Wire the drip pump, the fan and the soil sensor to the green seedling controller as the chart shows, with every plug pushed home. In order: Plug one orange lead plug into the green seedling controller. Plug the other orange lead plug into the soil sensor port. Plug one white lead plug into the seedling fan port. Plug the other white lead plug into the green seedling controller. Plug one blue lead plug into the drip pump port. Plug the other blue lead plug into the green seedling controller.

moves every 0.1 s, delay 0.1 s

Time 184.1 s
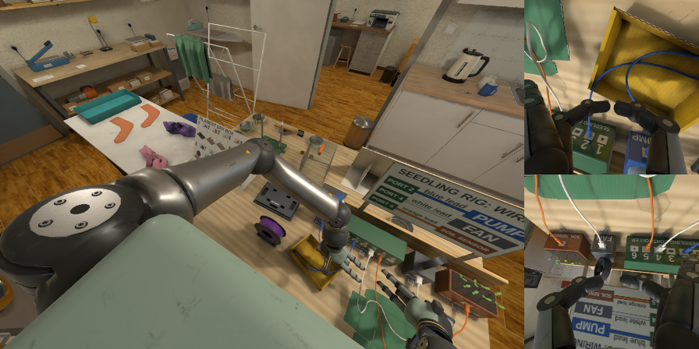C551 R621667261554568550422518560021t500480629i523601631m500519631r477603629e526627168 L570689294524597491421525557004t500512629i523398630m500490630r477399630e495584333

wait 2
L500505498499500499500
L501511496
L501517495500499499500
L501520494
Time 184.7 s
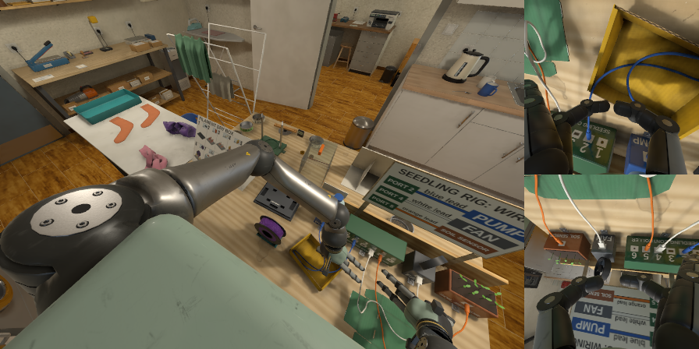C551 R621667261554568550422518560021t500480629i523601631m500519631r477603629e526627167 L570692293525596490422526556004t500512629i523398630m500490630r477399630e495586332

L500519496
L499516499
L501510503
L503504505
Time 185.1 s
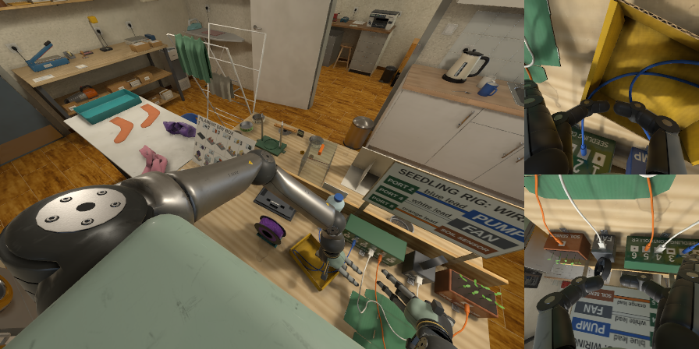C551 R621667261554568550422518560021t500480629i523601631m500519631r477603629e526627168 L571700292525596491421526556004t500512629i523398630m500490630r477399630e496591329

L506501508
L509499510
L510499512
L509499513e507495498
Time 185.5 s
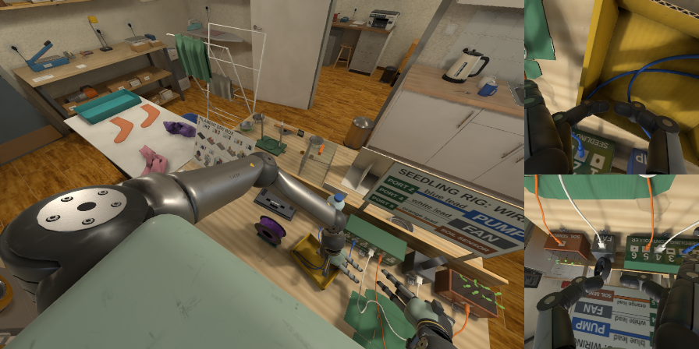C551 R621667261554568550422518560021t500480629i523601631m500519631r477603629e526627168 L573701295525596491421526556004t500512629i523398630m500490630r477399630e497591328

L508499512
L509499511
L509499511
L509499512
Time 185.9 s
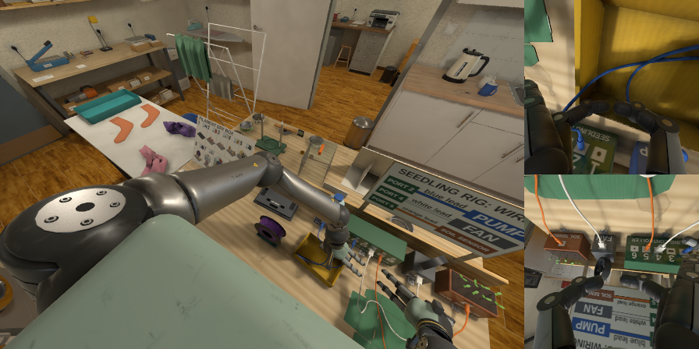C551 R621667261554568550422518560021t500480629i523601631m500519631r477603629e526627167 L578701301526596490421526556004t500512629i523398630m500490631r477399630e500590326

L509499512
L508499511
L506499509
L504499507
